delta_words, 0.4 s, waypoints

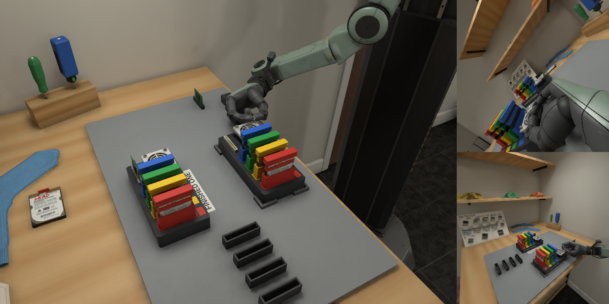R 66 568 783, 30 8 -95, -96 1 -30, 0, tips 23 45 129, 26 64 130, 8 53 80, -13 50 72. Base. Camera 649, 0 65 76, 100 0 0

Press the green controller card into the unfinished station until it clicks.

R left 1 up 4 open 8t500491500i499511500m500500508r500498507 B500500500
